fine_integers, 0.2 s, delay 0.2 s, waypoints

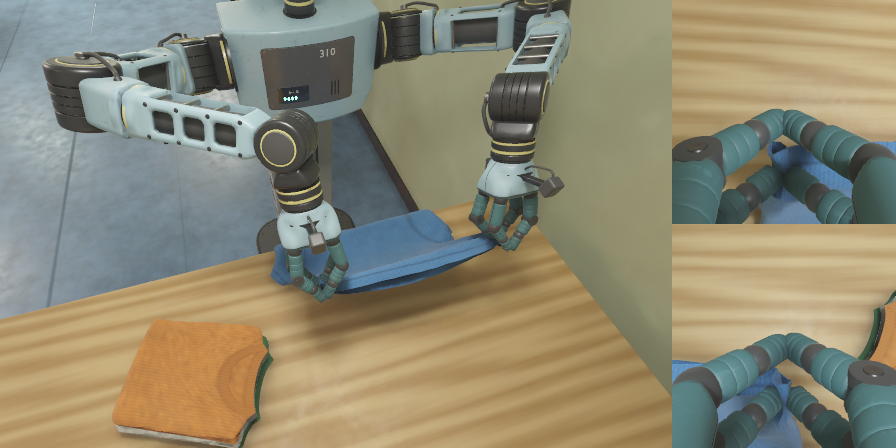R 581 -108 1065, 47 5 -88, 0 -100 -5, 0, tips 19 -3 131, 19 6 133, -19 7 132, -19 -7 132. L 586 199 1065, 47 -5 -88, 0 -100 5, 0, tips 19 4 131, 19 -5 133, -19 -8 129, -19 7 128. Base. Camera 838 -173 1567, -57 19 -80, 30 95 1
58144,-10827,106465,-29981,163,-7511,0,1858,-306,13082,1857,580,13270,-1857,742,13245,-1857,-731,13237,58570,19945,106520,29974,247,7491,0,1869,431,13099,1857,-458,13261,-1857,-849,12859,-1857,695,12811,0,0,0

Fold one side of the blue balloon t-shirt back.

56879,-10850,106465,-29952,147,-7560,0,1858,2367,11165,1857,-3582,9783,-1857,-3437,9851,-1857,3480,9856,57114,19982,106520,29976,244,7487,0,1867,-2307,11216,1857,3603,9789,-1857,2402,10538,-1857,-2393,10614,1126,2,0
